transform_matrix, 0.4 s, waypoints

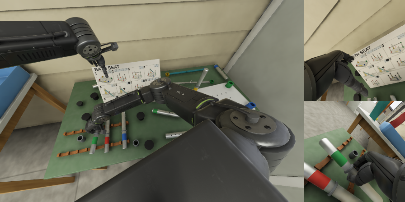R 439 152 60, 0 0 -100, 31 95 0, 18, tips 15 23 104, 16 54 105, 3 53 105, -10 52 102, -23 50 92. L 568 -30 343, 0 0 -100, -100 0 0, 81, tips 13 10 103, 18 -89 104, 3 -90 105, -11 -90 102, -24 -88 86. Base. Camera 117 -35 651, 49 -28 -82, -49 -87 0
right matrix: -0.950 0.312 0.003 0.439 0.312 0.950 0.003 0.152 -0.002 0.003 -1.000 0.060; gripper: 0.018; thumb: 0.015 0.023 0.104; index: 0.016 0.054 0.105; middle: 0.003 0.053 0.105; ring: -0.010 0.052 0.102; little: -0.023 0.050 0.092
left matrix: 0.001 -1.000 -0.003 0.568 -1.000 -0.001 0.001 -0.030 -0.001 0.003 -1.000 0.343; gripper: 0.081; thumb: 0.013 0.010 0.103; index: 0.018 -0.089 0.104; middle: 0.003 -0.090 0.105; ring: -0.011 -0.090 0.102; little: -0.024 -0.088 0.086
base: 0.000 0.000 0.000

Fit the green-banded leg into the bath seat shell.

right matrix: -0.950 0.311 -0.003 0.439 0.311 0.950 0.004 0.152 0.004 0.003 -1.000 0.090; gripper: 0.003; thumb: 0.015 0.051 0.093; index: 0.017 0.039 0.099; middle: 0.003 0.045 0.102; ring: -0.010 0.049 0.101
left matrix: 0.001 -1.000 -0.003 0.568 -1.000 -0.001 0.002 -0.030 -0.002 0.003 -1.000 0.343
